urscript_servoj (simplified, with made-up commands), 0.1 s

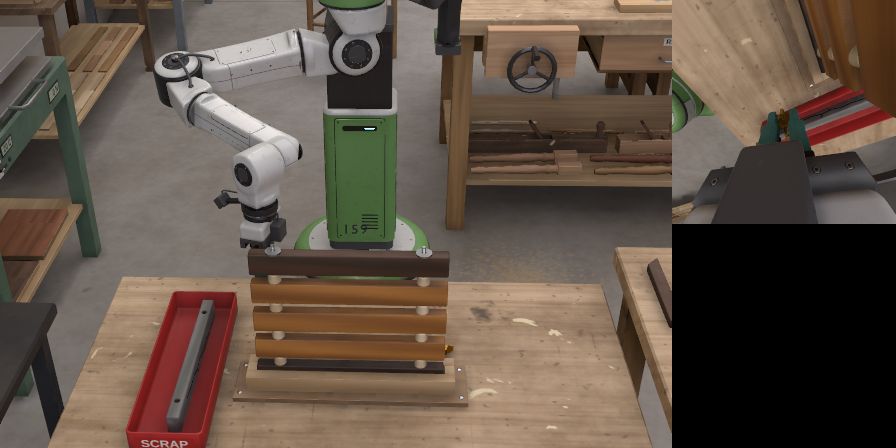R joints 78 86 -104 129 78 -82 -22, 722 -161 940, 1 0 -100, 96 -28 1, 17. Torso joints 451. Base. Camera 2205 87 1967, -85 -6 -53, -6 100 -2
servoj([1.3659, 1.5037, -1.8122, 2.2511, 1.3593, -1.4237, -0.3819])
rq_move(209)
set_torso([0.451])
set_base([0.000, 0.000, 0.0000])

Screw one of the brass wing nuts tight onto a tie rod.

servoj([1.3624, 1.5768, -1.6837, 2.2884, 1.5006, -1.4765, -0.4153])
rq_move(255)
set_base([0.000, 0.000, -0.0001])
